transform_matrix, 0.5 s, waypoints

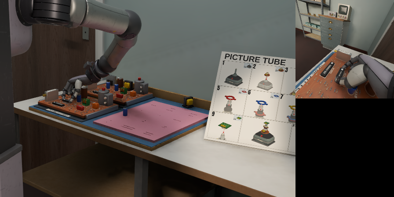R 437 -3 46, -55 23 -81, 38 92 0, 17, tips 13 19 105, 13 60 105, 5 37 58, -9 35 51. Base. Camera -1056 -799 550, 91 30 -28, 32 -95 3
matrix: -0.744 0.383 -0.547 0.437 0.309 0.924 0.226 -0.003 0.592 -0.001 -0.806 0.046; gripper: 0.017; thumb: 0.013 0.019 0.105; index: 0.013 0.060 0.105; middle: 0.005 0.037 0.058; ring: -0.009 0.035 0.051
base: 0.000 0.000 0.000

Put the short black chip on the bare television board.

matrix: -0.743 0.384 -0.548 0.436 0.310 0.923 0.227 -0.002 0.593 -0.001 -0.805 0.043; gripper: 0.002; thumb: 0.013 0.023 0.104; index: 0.013 0.056 0.104; ring: -0.009 0.035 0.050
